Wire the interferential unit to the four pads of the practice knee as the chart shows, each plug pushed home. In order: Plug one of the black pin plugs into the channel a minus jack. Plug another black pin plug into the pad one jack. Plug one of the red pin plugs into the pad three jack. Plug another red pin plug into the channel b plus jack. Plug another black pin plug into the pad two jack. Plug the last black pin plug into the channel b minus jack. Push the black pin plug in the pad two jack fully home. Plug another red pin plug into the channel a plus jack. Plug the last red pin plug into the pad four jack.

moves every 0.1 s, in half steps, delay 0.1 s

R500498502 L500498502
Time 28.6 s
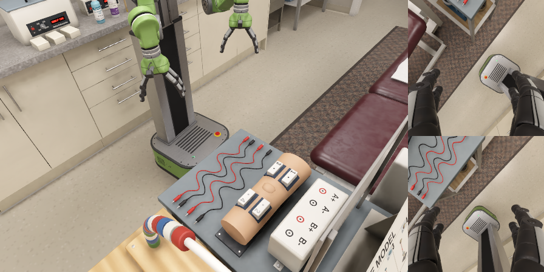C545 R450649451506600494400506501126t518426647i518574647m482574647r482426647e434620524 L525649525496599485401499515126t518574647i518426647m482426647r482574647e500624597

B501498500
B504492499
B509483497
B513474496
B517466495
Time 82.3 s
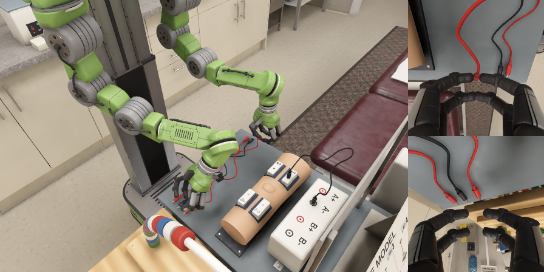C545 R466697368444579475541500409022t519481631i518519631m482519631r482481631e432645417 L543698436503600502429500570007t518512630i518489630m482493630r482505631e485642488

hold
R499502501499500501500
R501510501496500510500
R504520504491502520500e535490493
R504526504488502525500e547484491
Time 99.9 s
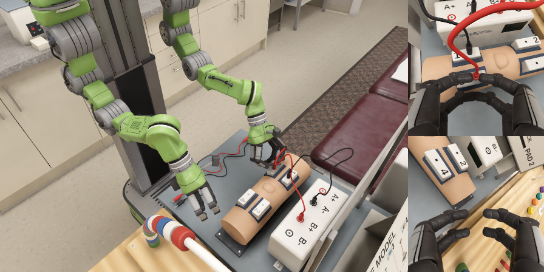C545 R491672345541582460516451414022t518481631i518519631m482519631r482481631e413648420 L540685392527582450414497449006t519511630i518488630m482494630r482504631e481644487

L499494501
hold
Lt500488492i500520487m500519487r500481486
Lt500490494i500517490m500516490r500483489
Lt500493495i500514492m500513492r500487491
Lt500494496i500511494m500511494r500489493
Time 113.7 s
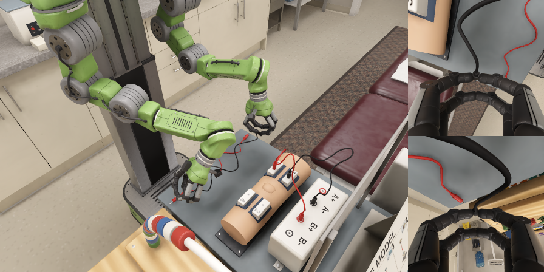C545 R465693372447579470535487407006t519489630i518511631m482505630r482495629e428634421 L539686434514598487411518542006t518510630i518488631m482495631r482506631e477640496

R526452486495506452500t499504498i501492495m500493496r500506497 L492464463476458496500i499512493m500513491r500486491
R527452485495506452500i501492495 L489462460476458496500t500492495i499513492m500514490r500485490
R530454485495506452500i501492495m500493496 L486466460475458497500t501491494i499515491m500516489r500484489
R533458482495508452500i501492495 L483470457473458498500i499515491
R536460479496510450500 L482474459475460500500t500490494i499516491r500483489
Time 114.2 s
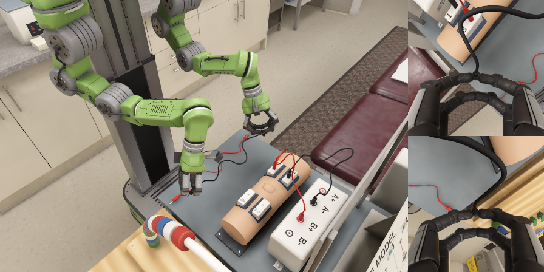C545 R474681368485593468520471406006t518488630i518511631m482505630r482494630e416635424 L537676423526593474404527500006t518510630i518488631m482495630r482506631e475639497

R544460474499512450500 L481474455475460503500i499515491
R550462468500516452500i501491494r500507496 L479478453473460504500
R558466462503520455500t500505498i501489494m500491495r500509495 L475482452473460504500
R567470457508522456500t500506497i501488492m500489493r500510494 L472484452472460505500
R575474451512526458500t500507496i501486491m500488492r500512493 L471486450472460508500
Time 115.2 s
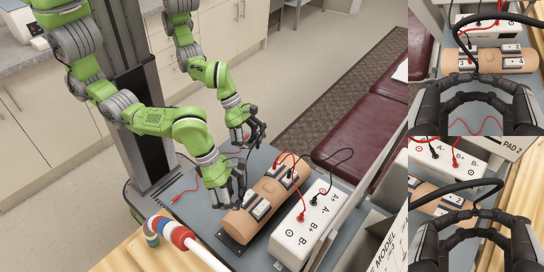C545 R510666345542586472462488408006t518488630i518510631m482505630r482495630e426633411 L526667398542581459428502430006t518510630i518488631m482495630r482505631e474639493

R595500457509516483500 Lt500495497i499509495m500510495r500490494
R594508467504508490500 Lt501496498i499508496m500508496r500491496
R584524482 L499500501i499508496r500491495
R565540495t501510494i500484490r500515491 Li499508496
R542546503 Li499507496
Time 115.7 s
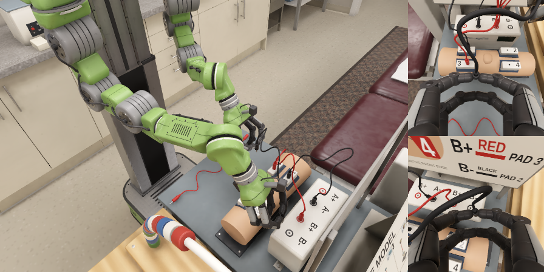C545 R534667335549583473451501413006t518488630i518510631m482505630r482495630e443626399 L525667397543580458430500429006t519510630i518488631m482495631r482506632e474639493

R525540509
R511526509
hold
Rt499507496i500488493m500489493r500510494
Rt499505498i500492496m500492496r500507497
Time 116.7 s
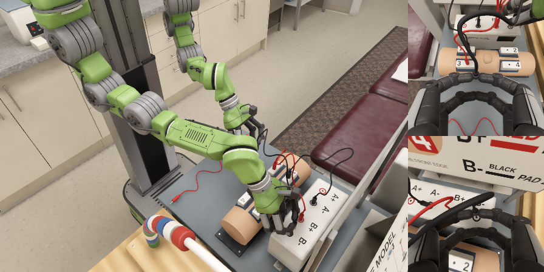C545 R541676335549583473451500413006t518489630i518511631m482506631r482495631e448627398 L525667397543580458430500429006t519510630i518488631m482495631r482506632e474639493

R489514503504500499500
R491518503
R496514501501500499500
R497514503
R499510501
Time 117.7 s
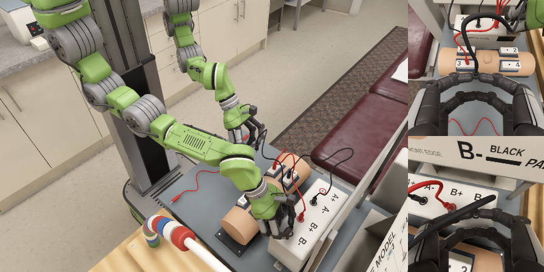C545 R540682336550583474451503413006t518489630i518511631m482506631r482495631e446629398 L525667397543580458430500429006t519510630i518488631m482495631r482506632e474639493

R497502503508500517500t500506497i500489494m500490494r500509495
R497500503512500524500t500505498i500491495m500492495r500508496
R497498503515500530500
R497498503515500530500
R497496503514500526500 L499498501
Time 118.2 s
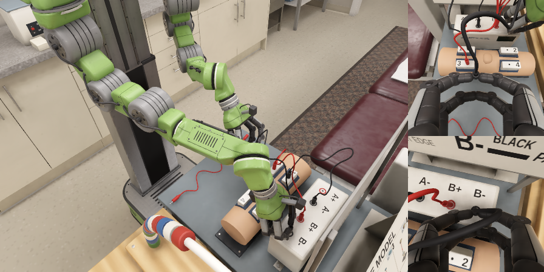C545 R539682336534592483451502413006t518488630i518511631m482506631r482495631e454620393 L525667397543580458430500429006t519510630i518488631m482495631r482506632e474639493

R494498503508500517500t500506497i500490495m500491495r500508495
Rt500507496i500489494m500489493r500510494
Rt500506497i500490495m500491495r500508495
Rt500507496i500489494m500490493r500510494
Rt500508496i500487493m500488493r500511493
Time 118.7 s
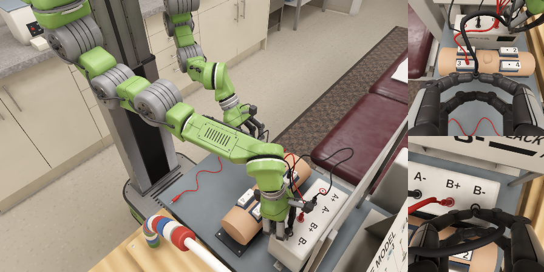C545 R538682336525596487450501413006t518488630i518511631m482506631r482495630e460611389 L525667397543580458430500429006t519510630i518488631m482495631r482506632e474639493

Rt500510494i500484490m500485489r500515490
R499502501500500497500t500515490i500477484m500478483r500521484
R499502501499500496500t500517489i500475482m500476481r500523482
R497506503i500475481
R497510503499500499500
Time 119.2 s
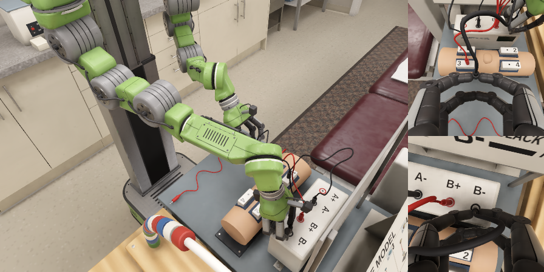C545 R538682336526596487451502413006t518489630i518511631m482505630r482495630e460612390 L525667397543580458430500429006t519510630i518488631m482495631r482506632e474639493

R497514503i500474481 Lt499495497i501507496
R499512501 Li501507496
R496516501 Li501507496
R494520503 Li501508496
R494524503 Li501508496
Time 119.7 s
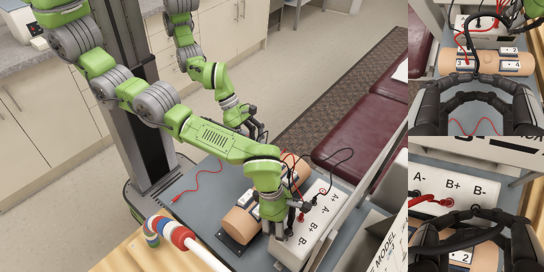C545 R538683336528595486450501413006t517489630i518511631m482505630r482495630e459614390 L525667397543580458430500429006t518510630i518488631m482495631r482506632e474639493

R494528503 Li501508496
R494526503 Li501508496
Li501508496
Li501508496
Li501508496
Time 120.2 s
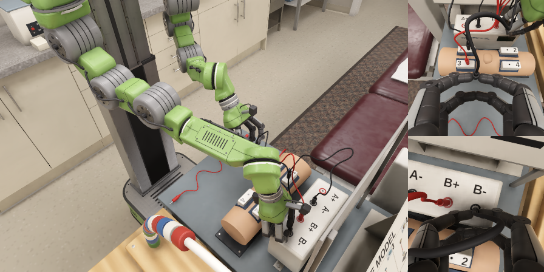C545 R538685336528595486451501413006t517489630i518511631m482505630r482495630e459615390 L525667397543580458430500429006t518510630i518488631m482495631r482506632e474639493

Li501508496
R496508504 Li501508496
R497502503e501508499 Li501508496e501498499
R499498501e500508500 Li501508496
R499494501e500508500 Li501508496e501498499
R497494503 Li501508496
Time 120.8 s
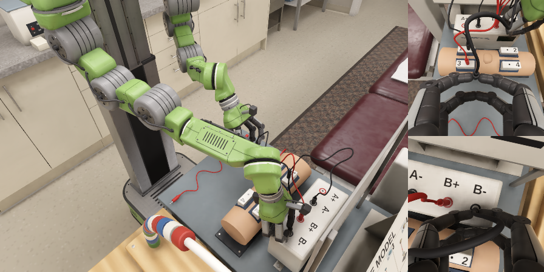C545 R538685336527595486451501413006t517489631i518511631m482505630r482495630e459616390 L525667397543580459430500429006t518510630i518488631m482495631r482506632e474639493

R497494503t501515490i500477484m500478484r500521485
Rt501513491i500480486m500481487r500518487
Rt501515490i500477484m500479485r500520486
Rt501516488i500475482m500477483r500523483
Rt500517488i500474481m500476482
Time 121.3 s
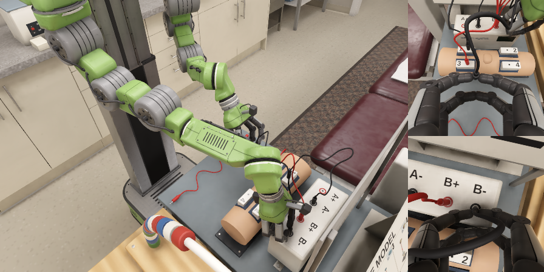C545 R538685336526596487451501413006t518489631i518510631m482505630r482495630e459616390 L525667397543580458430500429006t518510630i518488631m482495631r482506632e474639493

R499496501i500475481m500477482
R499500501t500512492i500481487m500484488r500516489
R499504501t500501497i500495494m500500496r500500496
Rt500494500i500506498m500511499r500489500
Rt500493501i500508499m500512500r500488501
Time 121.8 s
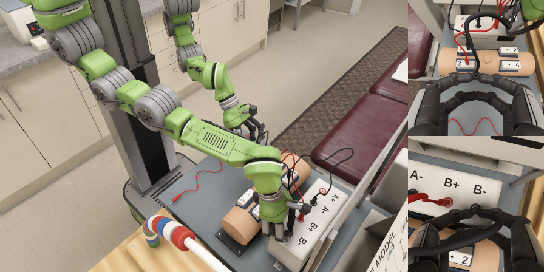C545 R538685336527595486451501413006t519489631i518510631m482505630r482495630e459616390 L525667397543580458430500429006t518510630i518488631m482495631r482506632e474639493

Rt500493501i500509501
R496494501t500497499i500505501 L499500499
R483472500t500500499i500501500m500503501 L490498487
R468448495i500499500 L480496472
R449428483 L471496453
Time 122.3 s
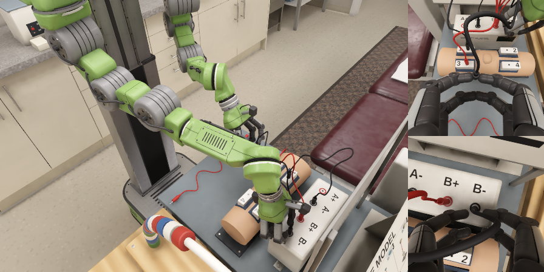C545 R537683336526595486451501413021t518482630i518518630m482517630r482483631e458617390 L525667396543580458430500429006t518510630i518488631m482495631r482506632e474639492

R434424467t500499500i500501500m500502500r500498500 L465496442
R424430454500498500500 L467494435i501508495m500509494r500490494
R418446451496494501500 L471496430t500494496i501510494m500511493r500489492
R411468469486482503500 L481498429t500493496i501512493m500512492r500487492
R410486493476470504500 L491498428t500492495i501513492m500514491r500486490
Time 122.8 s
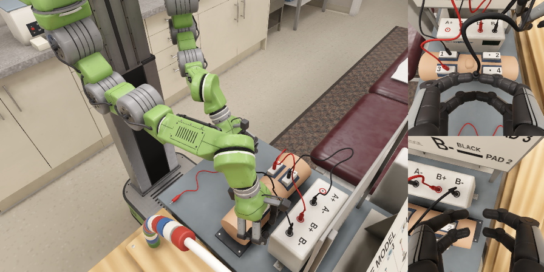C545 R521666328528595485452500412021t518481631i518519630m482519630r482481631e447615389 L517667380543580459430501428006t518510630i518488631m482495631r482506631e475636479

R416502518472464505500 L511498434t501491495i501515491m500515490r500484490
R428510532469460505500 L529500441t501490494i501516490m500516489r500483489
R436518540469458505500 L540512452i501516490
R443520542469458505500 L541522462i501516490
R444522543469460505500 L534528472i501516490
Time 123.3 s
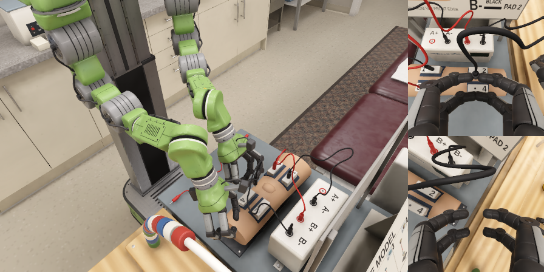C545 R501666331532590471482476405022t518481631i518519630m482519630r482481631e429629403 L521668363543581459430501429006t519510630i518488631m482495631r482505631e479632463

R446522545469460505500 L526530480
R454520542473466504500 L516530490
R464516535477472503500 L509526497
R479510521486484503500 L504516499t499492495i501514492m500514491r500486491
Lt499495497i501509495m500510495r500490494
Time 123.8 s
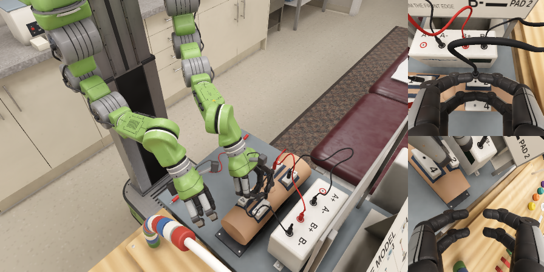C545 R489671341541582461513452413022t518481631i518519630m482519630r482481631e412640420 L527675358543580459430501429006t519510630i518488631m482495631r482505631e481633458

Lt499496498i501508496m500508496r500491495
L500500503i501508496
Li501508495
Li501508495m500509495
R499498504 L499496504
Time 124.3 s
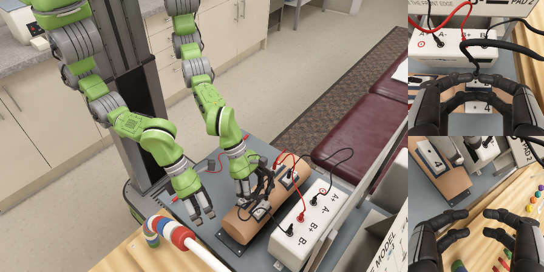C545 R488672341541582460516450415022t518481631i518519630m482519630r482481631e411640421 L527676357543580458430500429006t518510630i518488631m482495631r482506632e481633458

R500498506 L499496504
hold
hold
hold
hold
L494512506499500504500
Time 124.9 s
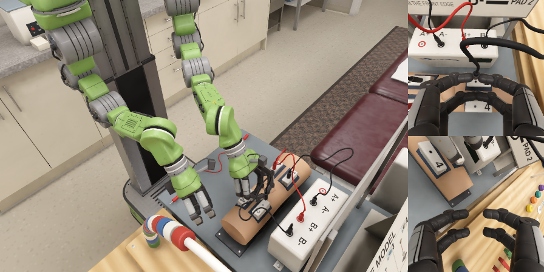C545 R488672342541582460516450415022t518481631i518519630m482519630r482481631e411640422 L527676358543580458430500429006t518510630i518488631m482495631r482506632e481633459

L491524508497500508500
L496524507
L499516504
L500514503
L500512503
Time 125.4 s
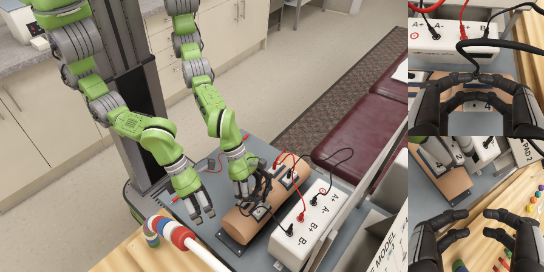C545 R488672342541582460516450415022t518481631i518519630m482519630r482481631e411640422 L526681358540581457430497429006t518510630i518488631m482495631r482506632e481635460

L500508503
L500506503
L499508501
L499508501500500503500
L499506504508500509500
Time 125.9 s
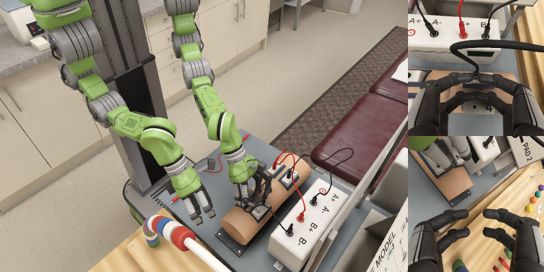C545 R488672342541582460516450415022t518481631i518519630m482519630r482481631e411640422 L526683358540581457430497429006t518510630i518488631m482495631r482506632e481636460

L499502504520500517500t501495496i500509495m500510493r500489493
L499498504528500526500t501494496i500511495m500512493r500488492
L497496503534500531500t500496498i500507497m500509495r500491495
L497494503534500531500t500495497i500508496r500490494
Re501498499 L499494504531500529500t500494497i500510495m500511493r500489493e539444434
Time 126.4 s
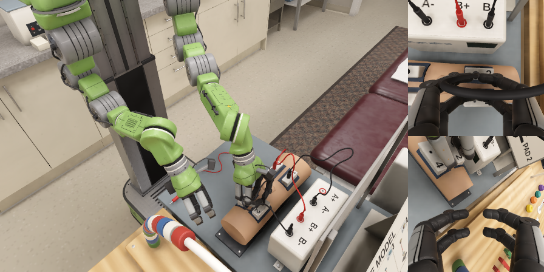C545 R488672342541582460516450415022t518481631i518519630m482519630r482481631e411640422 L525683359520596479431499428006t518510630i518488631m482495631r482506632e488623446

L499494504520500520500t500495498i500508496m500509495r500490494
hold
Lt500496498r500491494
L499498504
hold
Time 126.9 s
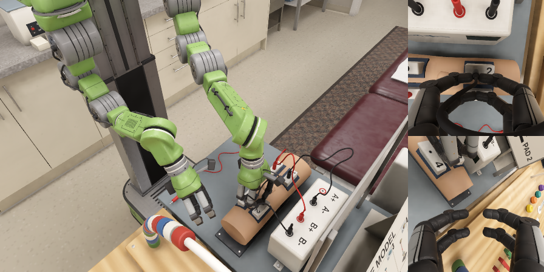C545 R488672342541582460516450415022t518481631i518519630m482519630r482481631e411640422 L524683360512599487431499428006t519510630i518488631m482495631r482506632e492619441

hold
L500500503497500497500t500495497i501509496m500510494r500490494
L500502503496500496500t500493496i501512494m500512492r500487492
L500504503t500492495i501513492m500514491r500485490
L500508503t500490494i501516490m500516489r500483488
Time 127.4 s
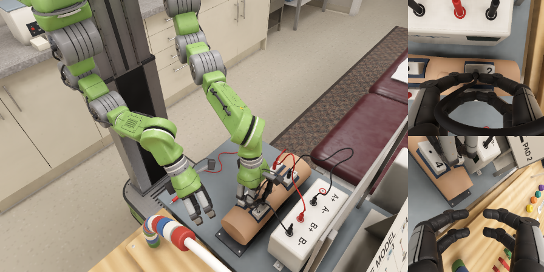C545 R488672342541582460516450415022t518481631i518519630m482519630r482481631e411640422 L524683360514598485431499428006t519510630i518488631m482495631r482506631e491620442

L500510503t500489493i501518489m500519487r500481487
L500512503t500487492i501520487m500521485r500479485
L499516504t500486490i501523485m500522483r500477482
L499520504t499485489i501525483m500524481r500475480
L499524507i501525483
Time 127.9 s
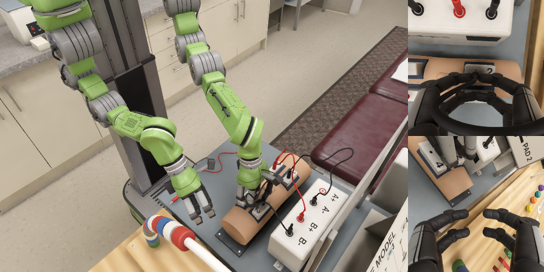C545 R488672342541582460516450415022t518481631i518519630m482519630r482481631e411640422 L524684360514598485431499428006t519510629i518488631m482495631r482505631e491621443

L499524507i501525483
L499522507t501485490i501525483
hold
hold
hold
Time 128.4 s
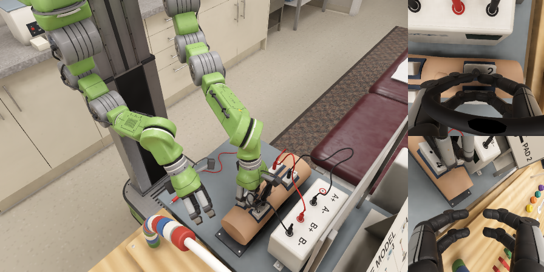C545 R488672342541582460516450415022t518481631i518519630m482519630r482481631e411640422 L524686360514598485431498428003t518509629i518490630m482495630r482505631e491621443

Lt500489494i500517488
hold
hold
Li500518488
hold
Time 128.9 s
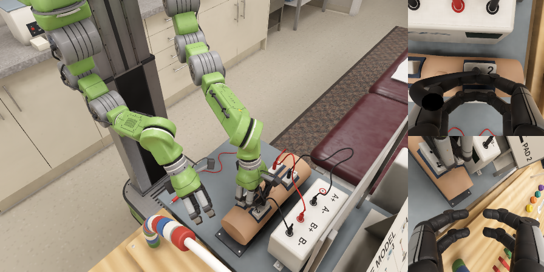C545 R487672342541582460515450415022t518481631i518519630m482519630r482481631e411640421 L524686361513598485431499428000t519505627i518495627m482495630r482505630e491621443

hold
hold
Lt500489493
hold
hold
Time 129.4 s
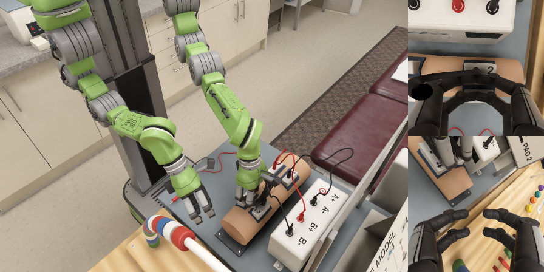C545 R487672342541582460515450415022t518481631i518519630m482519630r482481631e411640421 L524686361513598485431499428000t519505627i518495627m482495630r482505630e491621443

hold
L501506501m500523482r500476482
L499500504500500500500t500495497i500511494m500515489r500485489
L497498503t500506502i500497500m500499497r500501497
Lt500512503i500489503m500488500r500512500
Lt500512503i500488503m500488501
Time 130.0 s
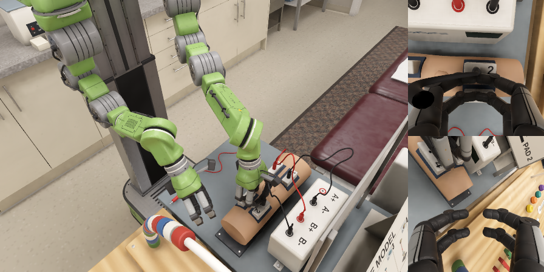C545 R488672342541582460516450415022t518481631i518519630m482519630r482481631e411640421 L523686361513598485431499428000t519506628i518495628m482495630r482505630e490622443

L500496503497500497500t500508502i500489503
L503490500492500491500m500495501r500505501
L507484496486502483500i500498500
L509480494483502480500
L509482497483500480500
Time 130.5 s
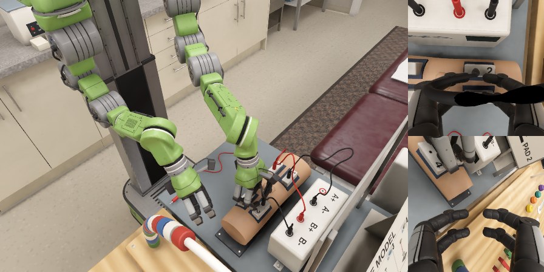C545 R488672342541582460516450415022t518481631i518519630m482519630r482481631e411640422 L524684360519596480430499428020t519518631i518482630m482483631r482517631e488624446

L504488499490500487500
hold
L500498500499500499500
L500500503t500496500i500502500m500503500r500497500
Lt500494500i500504500m500505500r500495500
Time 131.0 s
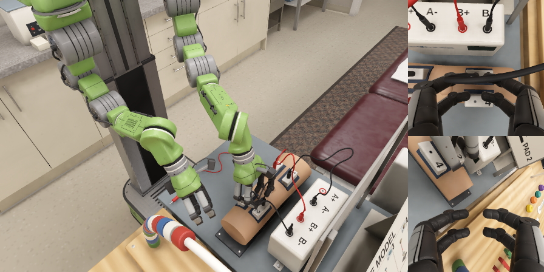C545 R488672342541582460516450415022t518481631i518519630m482519630r482481631e411640422 L526682359528592473430500429020t519518631i518482630m482483631r482517631e486628450

Lr500495500
Lt500496500i500504501m500505500r500495500
Lt500497500i500504500m500505500r500495500
Lt500497500i500505500m500505500r500495500
Lt500497500i500505500m500505500r500495500
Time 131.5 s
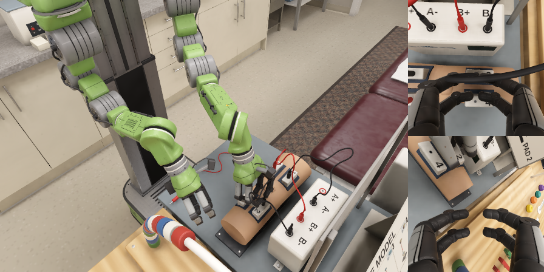C545 R488672342541582460516450415022t518481631i518519630m482519630r482481631e411640422 L525681359528592473430500429008t519511631i518487631m482489631r482511631e486628450

Lt500502500i500500499m500505500r500495500
Lt500497497i500505497m500504497r500496497
Li500506496m500504497r500496497
Lt500495498i500506498m500504497r500495497
Lt500495498m500504498
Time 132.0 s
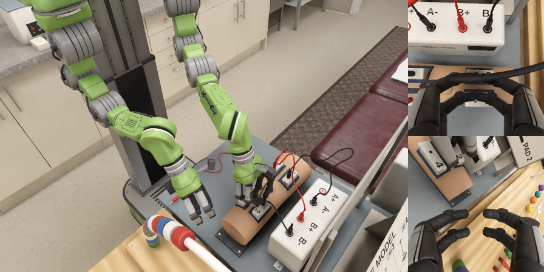C545 R488672342541582460516450415022t518481631i518519630m482519630r482481631e411640422 L526681359528592473430500429006t519511630i518488630m482494630r482506630e486628450

Li500508497m500505497r500495497
Lt500494497i500509496m500506497r500494497
Li500510495m500507496r500493496
hold
L500504503t500493496i500511494m500508495r500492495
L500508503
L500512503t500492495i500513493m500510494r500490494
L499516504
L499520504t500491494i500514492m500511493r500489493
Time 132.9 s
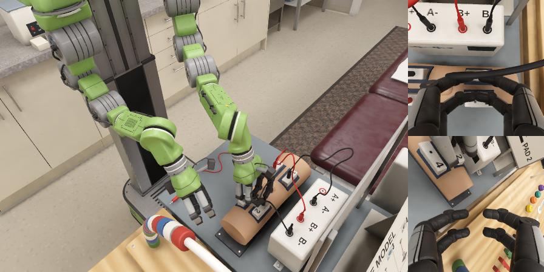C545 R488672342541582460516450415022t518481631i518519630m482519630r482481631e411640422 L526681359529592472430500429006t519510631i518488631m482494629r482506630e486628450

L499522504
L499524504t500490494i500516491m500513492r500487492
L499526507
L499528507t500489494i500517491m500514490r500486490
L500524506
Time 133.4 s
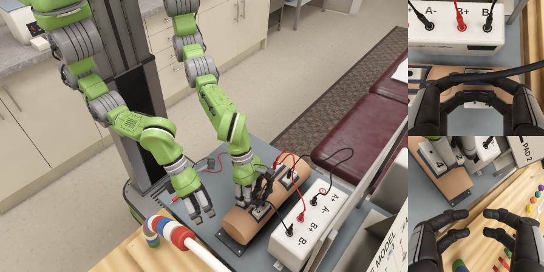C545 R488672342541582460516450415022t518481631i518519630m482519630r482481631e411640421 L525683359529591471430500429006t519511630i518488630m482495629r482505629e486629451

Lt499488493i500519490m500515490r500485490
hold
Lt500487493i500520489m500516489r500484489
Lt500486492i500521488m500517488r500483488
L497520506t500489494i500517491m500513491r500487491
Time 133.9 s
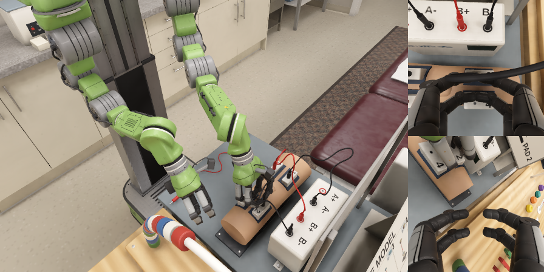C545 R488672342541582460516450415022t518481631i518519630m482519630r482481631e411640421 L525683359529591471430500428007t518510630i518488629m482495629r482505629e486629451

L499510504501500501500t500496498i500506497m500505497r500495497
L499498501500500500500t500501500i500501500m500499500r500500501
L499496501t500502500i500499500r500501500
Lt500503500i500498500m500498500r500502500
Lt500503500i500497500m500498499r500502499
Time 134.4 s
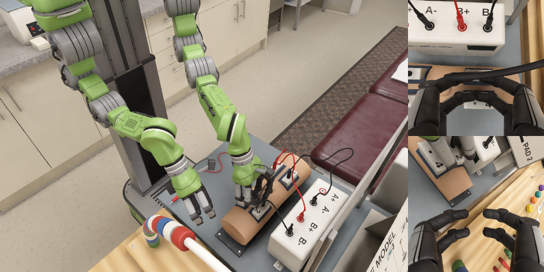C545 R488672342541582460516450415022t518481631i518519630m482519630r482481631e411640421 L525683359529591471430500428008t518512630i518488630m482493630r482507630e485629451

L497494506t500506500i500493500m500493500r500507500
L490476521501502499500t500504500i500495500m500491500r500509500
L483456542503506497500i500498501m500492502r500508501e487508535
L487444566506514494500t500501501m500495501r500505501e488510551
L499442585509520492500t500501501i500500501m500497501r500504501e491512559
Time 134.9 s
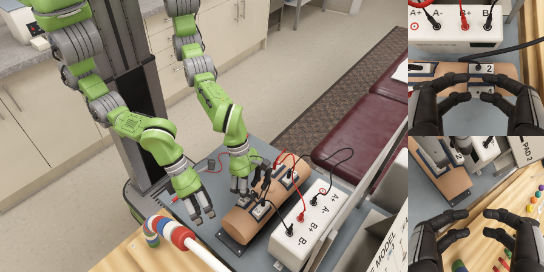C545 R488672342541582460516450415022t518481631i518519630m482519630r482481631e411640422 L523677364530591471428502431019t518517630i518482630m482484630r482515630e484630455

L516446596513526490500t500502500i500499500m500497500e495508564
Re501500499 L530458602516530487500t500501500m500498500e498506564
L540464601517534486500
L543472601520536486500r500501500e499512557
Re501502499 L546476601521536485500e501520550
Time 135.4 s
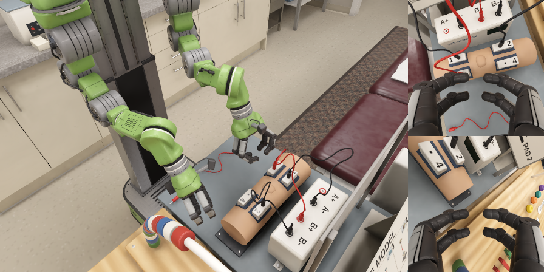C545 R488672342541582460516450415022t518481631i518519630m482519630r482481631e411640422 L529665389532591473413517453021t518519631i518481630m482481630r482518631e482633472

R499498501e501498499 L546478604521538485500e500522545
L541482605524540488500
L534490606527540490500
L524500605531540495500
L512508601535540496500
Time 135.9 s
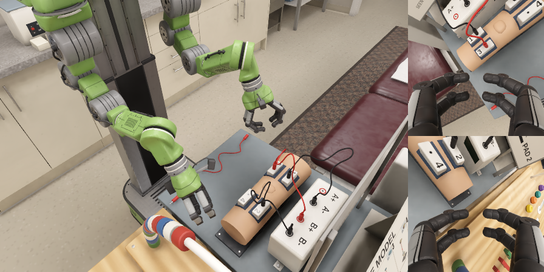C545 R488672342541582460516450415022t518481631i518519630m482519630r482481631e411640422 L540661416534592479406532491021t518519631i518481630m482481630r482519631e481637486

L499516593537538500500
L488524585540536503500
L477532579541534507500
L468540570542530509500
L465548565544528508500
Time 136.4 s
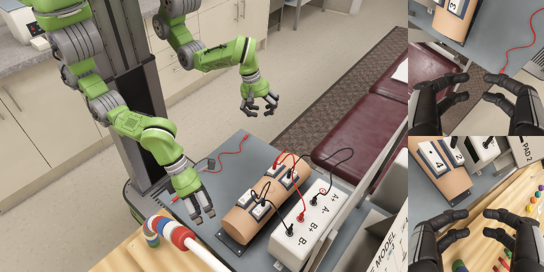C545 R488672342541582460516450415022t518481631i518519630m482519630r482481631e411640422 L537667438528596499409526532022t518519631i518481630m482481630r482519631e477637494

L464556560548526506500
L467568552549522502500
L471578545548518498500
L480580531544514493500
L487578518538510490500
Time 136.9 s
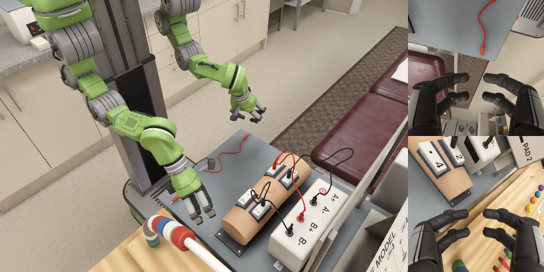C545 R488672342541582460516450415022t518481631i518519630m482519630r482481631e411640422 L529684453529590534418505557022t518519631i518481630m482481630r482519631e473639498

L496568507528506489500
L499552501520502489500
L499526501
L497508500
hold
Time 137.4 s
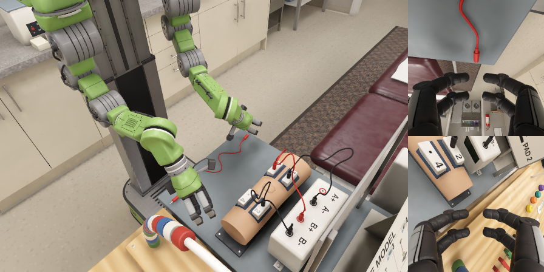C545 R488672342541582460516450415022t518481631i518519630m482519630r482481631e411640422 L529697454537579549420500560022t518519631i518481630m482481630r482519631e474645494

hold
hold
hold
L501500501
L500502500
hold
